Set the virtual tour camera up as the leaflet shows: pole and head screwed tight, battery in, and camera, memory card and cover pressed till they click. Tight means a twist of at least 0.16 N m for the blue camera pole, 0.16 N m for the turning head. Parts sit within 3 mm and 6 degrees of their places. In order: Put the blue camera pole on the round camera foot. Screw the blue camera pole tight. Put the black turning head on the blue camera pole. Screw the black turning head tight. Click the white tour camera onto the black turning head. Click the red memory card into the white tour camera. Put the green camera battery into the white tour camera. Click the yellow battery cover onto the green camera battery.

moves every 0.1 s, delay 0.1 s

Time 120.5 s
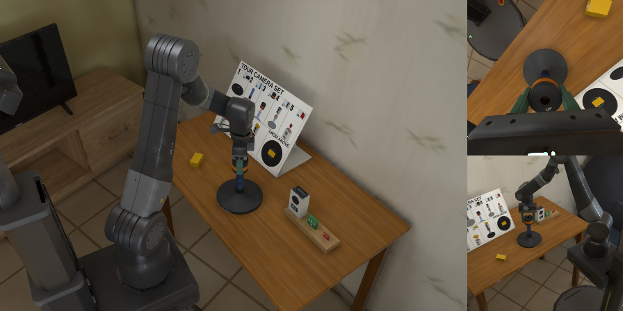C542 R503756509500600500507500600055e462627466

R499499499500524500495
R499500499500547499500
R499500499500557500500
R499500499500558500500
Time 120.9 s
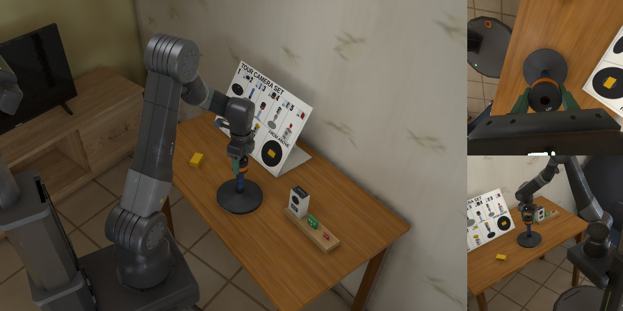C542 R503756509500600500552500585055e462627466

R499500499500558500500
R499499499500558500500
R499499499500558500500
R500500499500558500500
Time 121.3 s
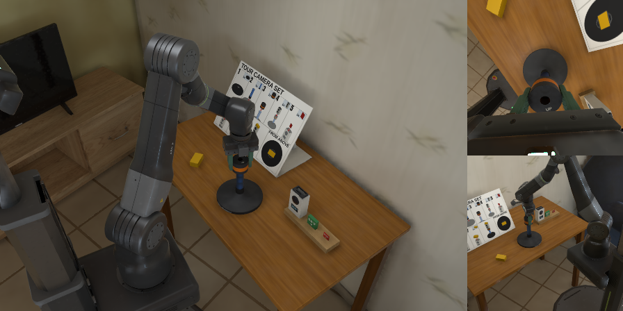C542 R503756509500600500599500513055e462627466

R500499499500559500500
R499499499500559500500
R499499499500558500500
R500499499500558500500
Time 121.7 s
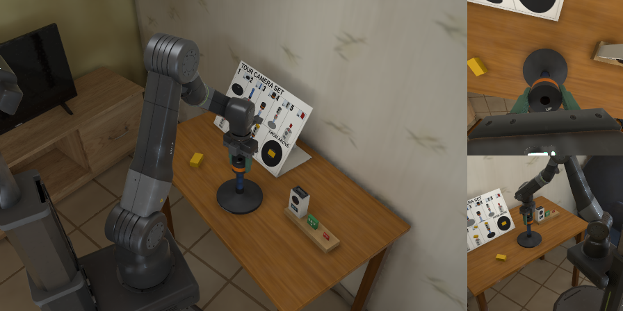C542 R503756509500600500572500431055e462627466

R500499499500558500500
R499499499500558500500
R499499499500558500500
R500499499500558500500
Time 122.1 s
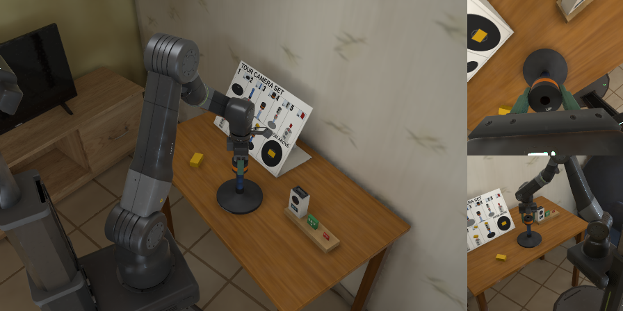C542 R503756509500600500493500400055e462627466

R500499499500559500500
R499499499500559500500
R499500499500558500500
R499500499500558500500
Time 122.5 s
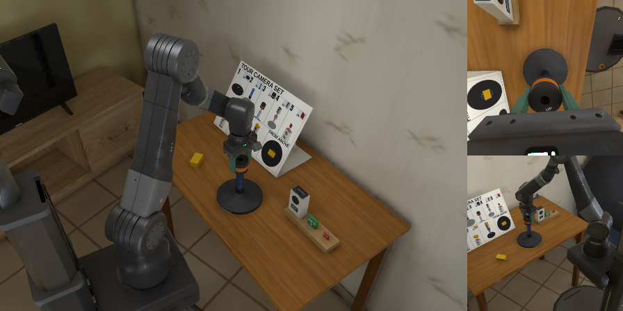C542 R503756509500600500418500443055e462627466

R499500499500558500500
R499500499500554500500
R499499499500534500500
R499499499500512500500
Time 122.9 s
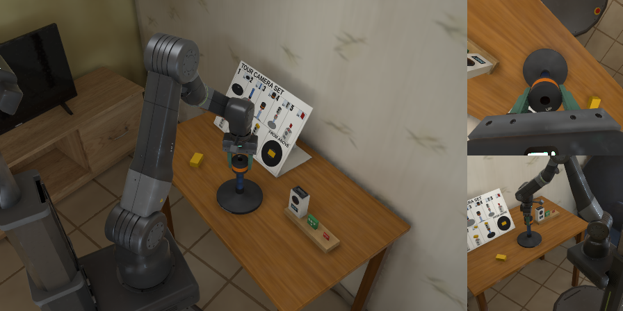C542 R503757509500600500402500521055e462627466

hold
hold
R499499499500500500511
hold
hold
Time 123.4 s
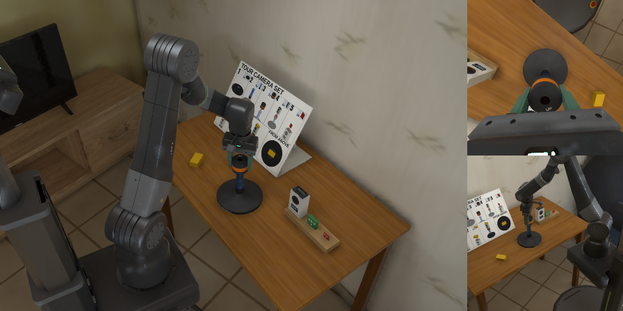C542 R503757509500600500403500525055e462627466

hold
R500500499500496500500
R500500499500475500500
R500499499500453500500
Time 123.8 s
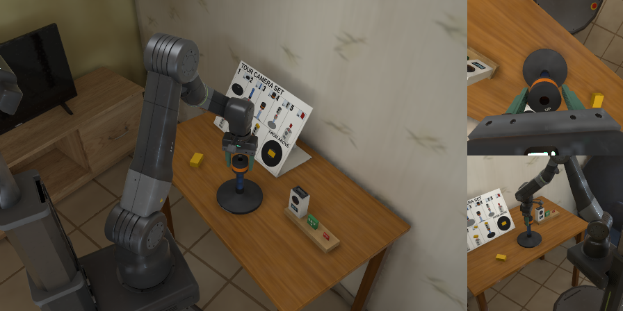C542 R503757509500600500402500518066e462627466

R500499499500444500500
R500499499500442501500
R500499499500442501500
R500499499500442500500
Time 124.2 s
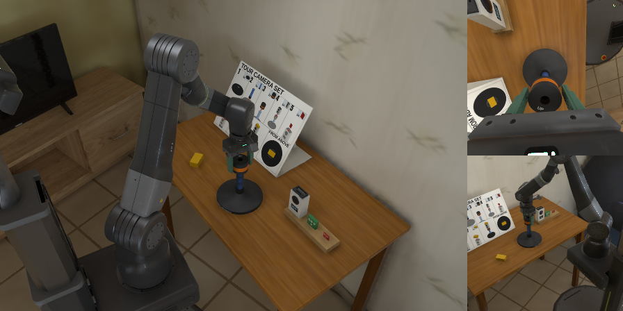C542 R503757509500600500422500438066e462627466

R500500499500441500500
R499500499500441500500
R499499499500442500500
R500499499500442500500
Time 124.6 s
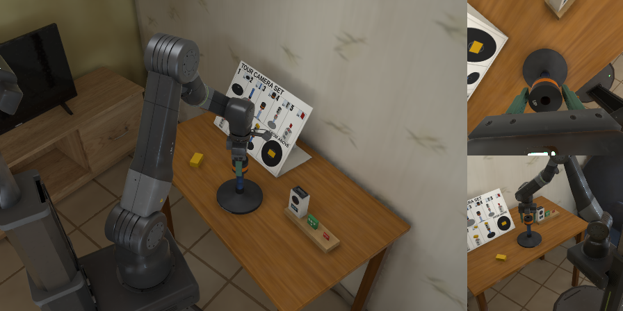C542 R503757509500600500499500400066e462627466

R500499499500442500500
R500499499500442500500
R499499499500442500500
R499499499500442500500
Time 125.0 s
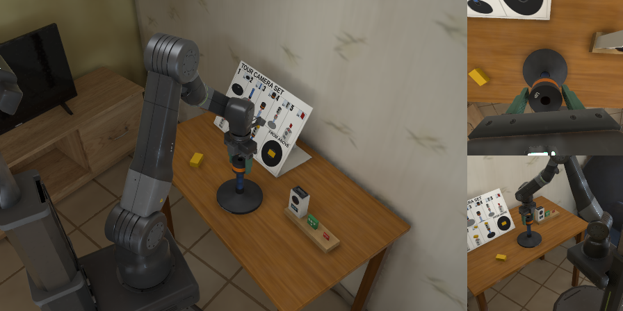C542 R503757509500600500577500436066e462627466

R500499499500442500500
R500500499500442500500
R500500499500441500500
R500499499500441500500
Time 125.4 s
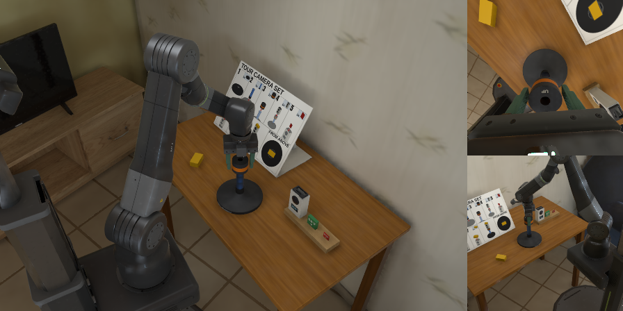C542 R503757510500600500598500520066e462627466

R500499499500442500500
R499499499500442500500
R499499499500442500500
R500499499500446500484
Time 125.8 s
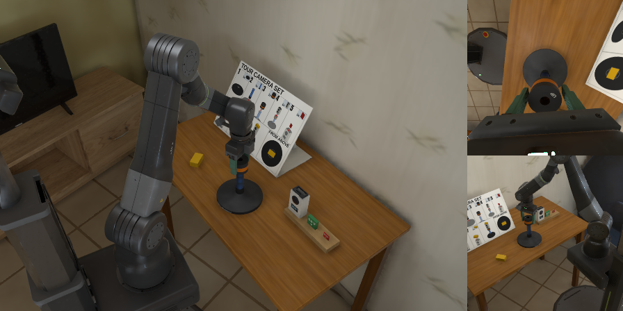C542 R503757510500600500546500589066e462627466

R500500499500466500500
hold
hold
R500499499500504500500
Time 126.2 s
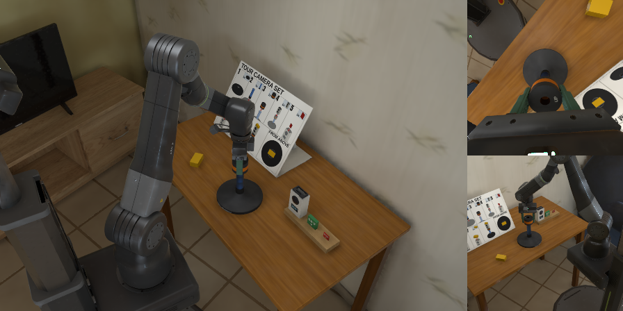C542 R503757509500600500507500600055e462627466

R500499499501525500500
R500499499501547500500
R500499499500557500500
R500499499500558500500
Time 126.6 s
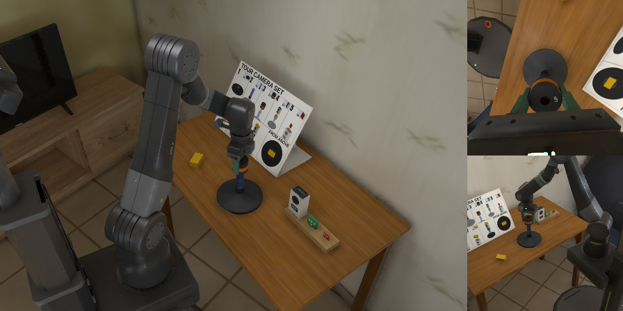C542 R503757509500600500552500585055e463627466

R499499499500558500500
R499499499500558500500
R500499499500558500500
R500499499500558500500
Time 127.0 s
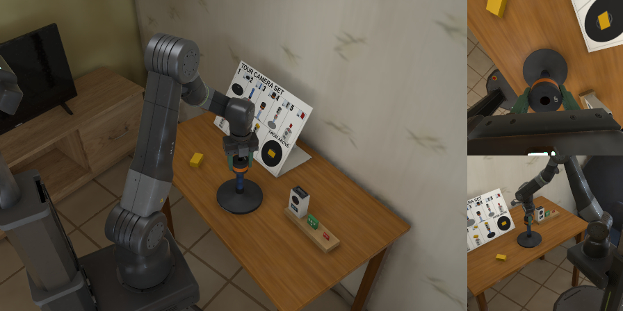C542 R503757509500600500599500513055e462627466

R499499499500558500500
R499499499500559500500
R499499499500559500500
R499499499500558500500
